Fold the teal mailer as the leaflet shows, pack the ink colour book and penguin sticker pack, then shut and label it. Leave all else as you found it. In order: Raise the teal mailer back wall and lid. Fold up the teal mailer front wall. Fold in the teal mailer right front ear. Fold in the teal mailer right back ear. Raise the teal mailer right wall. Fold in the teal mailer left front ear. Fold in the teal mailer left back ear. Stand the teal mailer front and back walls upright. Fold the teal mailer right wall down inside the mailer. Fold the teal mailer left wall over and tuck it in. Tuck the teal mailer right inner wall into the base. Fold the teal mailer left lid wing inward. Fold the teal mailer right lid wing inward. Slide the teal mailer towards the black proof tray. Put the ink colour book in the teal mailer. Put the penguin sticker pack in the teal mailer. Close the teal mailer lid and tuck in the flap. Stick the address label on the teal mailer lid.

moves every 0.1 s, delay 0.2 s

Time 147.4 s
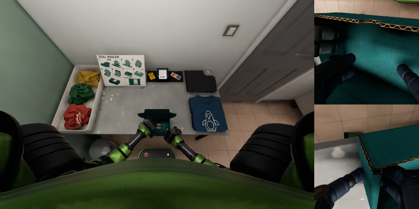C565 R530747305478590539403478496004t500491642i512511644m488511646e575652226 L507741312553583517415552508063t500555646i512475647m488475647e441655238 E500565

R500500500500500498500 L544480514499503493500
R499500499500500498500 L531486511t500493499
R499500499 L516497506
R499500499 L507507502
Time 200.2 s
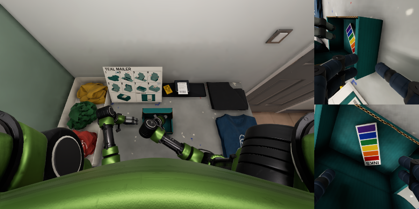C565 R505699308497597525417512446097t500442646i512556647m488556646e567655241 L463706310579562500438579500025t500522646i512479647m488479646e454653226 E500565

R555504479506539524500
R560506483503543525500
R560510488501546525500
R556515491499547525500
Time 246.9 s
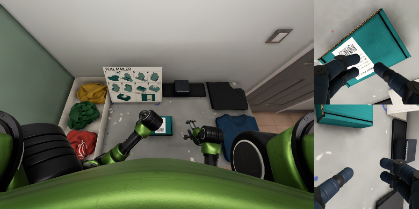C565 R554686296483576563492435575040t500471646i512528646m488528647e550635189 L491686304516599502427510567020t500519646i512482647m488482647e435653234 E500565

L450497519503494487500
L451497519503494488500
L457497516503495490500
L475498511
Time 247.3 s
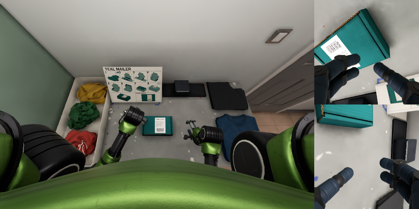C565 R554686296483576563492435575040t500471646i512528646m488528647e550635189 L477685310530595505425520563020t500519646i512482647m488482647e435651222 E500565

L492500505500499498500
L502501501
hold
hold
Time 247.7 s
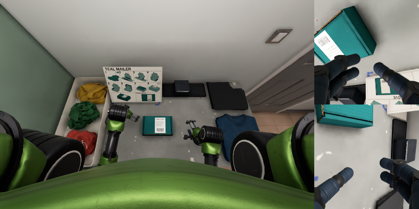C565 R554686296484576563492435575040t500471646i512528646m488528647e550635189 L466684314538592509424526560020t500519646i512482647m488482647e442650217 E500565

hold
hold
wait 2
R500499499
hold
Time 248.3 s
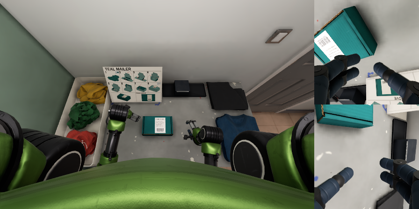C565 R554686296484576563492435575040t500471646i512528646m488528647e550635189 L467685314538592508424526560020t500519646i512482647m488482647e441650217 E500565

hold
R501500500
hold
hold
R500500500
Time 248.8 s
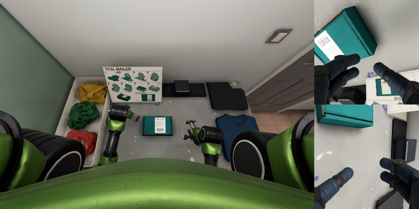C565 R554686296484576563492435575040t500471646i512528646m488528647e550635188 L467685314538592508424526560020t500519646i512482647m488482647e441650218 E500565

hold
hold
hold
hold
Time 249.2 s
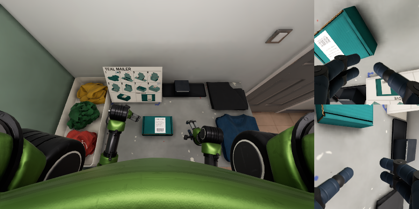C565 R554686296484576563492435575040t500471646i512528646m488528647e550635189 L467685314538592508424526560020t500519646i512482647m488482647e441650217 E500565

hold
hold
hold
hold
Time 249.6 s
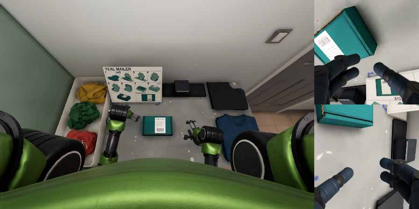C565 R554686296484576563492435575040t500471646i512528646m488528647e550635189 L467685314538592508424526560020t500519646i512482647m488482647e441650218 E500565

done
